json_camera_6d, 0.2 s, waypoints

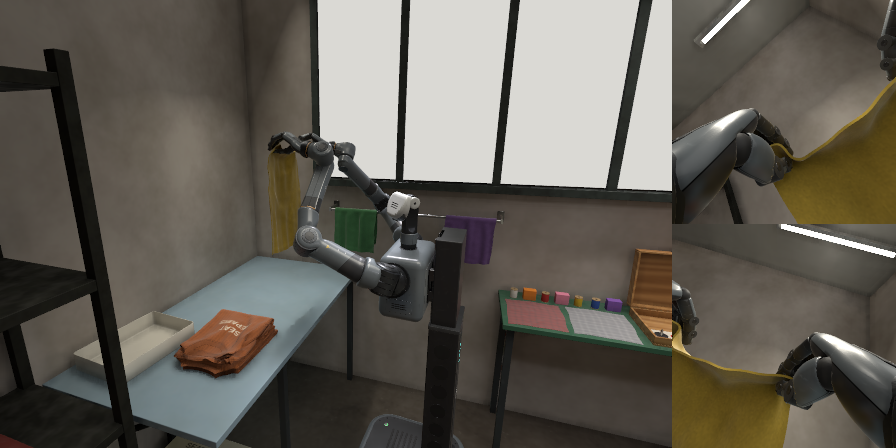R -169 -341 1667, -91 41 2, -41 -91 -5, 0, tips 17 43 121, 24 57 124, 6 57 124, -13 53 121. L -245 -299 1491, -84 34 42, 41 91 6, 0, tips 17 -43 121, 24 -57 124, 6 -57 124, -13 -52 121. Base. Camera 1680, -1 -97 -26
{"right": {"position": [-0.169, -0.341, 1.667], "rotation": [0.000, 0.055, -0.998, -0.411, -0.910, -0.050], "gripper": 0.000, "thumb": [0.017, 0.043, 0.121], "index": [0.024, 0.057, 0.124], "middle": [0.006, 0.057, 0.124], "ring": [-0.013, 0.053, 0.121]}, "left": {"position": [-0.245, -0.299, 1.491], "rotation": [0.367, -0.222, 0.903, 0.405, 0.912, 0.060], "gripper": 0.000, "thumb": [0.017, -0.043, 0.121], "index": [0.024, -0.057, 0.124], "middle": [0.006, -0.057, 0.124], "ring": [-0.013, -0.052, 0.121]}, "base": [0.000, 0.000, 0.000]}

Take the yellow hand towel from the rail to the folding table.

{"right": {"position": [-0.186, -0.325, 1.691], "rotation": [-0.002, 0.043, -0.999, -0.438, -0.898, -0.038], "gripper": 0.000, "thumb": [0.019, 0.056, 0.116], "index": [0.023, 0.046, 0.120], "middle": [0.006, 0.053, 0.123], "ring": [-0.013, 0.053, 0.121]}, "left": {"position": [-0.261, -0.282, 1.515], "rotation": [0.360, -0.223, 0.906, 0.429, 0.902, 0.051], "gripper": 0.000, "thumb": [0.019, -0.055, 0.116], "index": [0.023, -0.047, 0.120], "middle": [0.006, -0.053, 0.123], "ring": [-0.013, -0.052, 0.121]}, "base": [0.000, 0.000, 0.000]}
